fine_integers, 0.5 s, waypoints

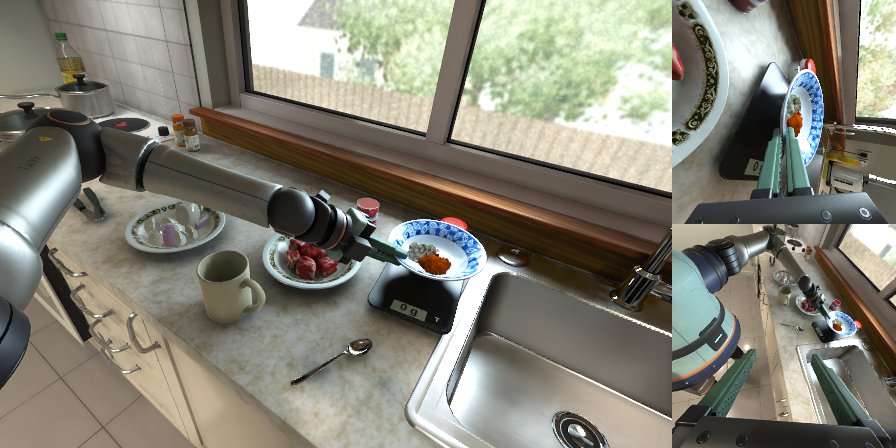R 359 -80 361, -10 74 -66, 96 24 13, 80. L 543 379 79, 84 -11 -54, 53 -9 84, 5. Camera 218 19 456, 39 73 -56, 90 -44 6
35948,-7959,36058,-14438,-19682,-7958,8000,54280,37924,7943,17156,14738,8338,459

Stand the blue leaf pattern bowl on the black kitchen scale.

35901,-8000,36076,-14438,-19681,-7965,8000,54261,37939,7615,17105,14694,8403,0
